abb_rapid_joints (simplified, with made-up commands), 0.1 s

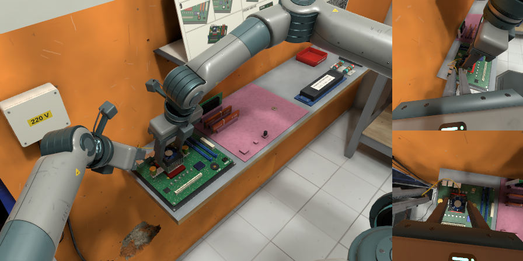R joints 100 -3 -102 88 -99 78 93, 618 147 931, 32 1 -95, 0 -100 -1, 58. L joints 79 64 -77 110 -77 53 -24, 627 233 977, 30 -63 -72, -90 -43 0, 8. Torso joints 665. Base. Camera 122 486 1533, 56 -50 -66, -68 -73 -2
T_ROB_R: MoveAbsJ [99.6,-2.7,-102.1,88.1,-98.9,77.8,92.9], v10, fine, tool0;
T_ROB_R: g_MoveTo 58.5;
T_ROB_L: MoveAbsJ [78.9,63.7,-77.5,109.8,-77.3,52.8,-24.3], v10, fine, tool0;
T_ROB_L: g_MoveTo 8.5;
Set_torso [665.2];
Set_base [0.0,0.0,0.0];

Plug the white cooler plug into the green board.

T_ROB_R: MoveAbsJ [99.5,-2.8,-101.9,87.4,-97.9,78.1,92.0], v40, fine, tool0;
T_ROB_R: g_MoveTo 63.5;
T_ROB_L: MoveAbsJ [78.8,63.6,-77.5,109.6,-77.2,52.8,-24.5], v10, fine, tool0;
T_ROB_L: g_MoveTo 0.0;
Set_base [0.1,0.0,0.0];
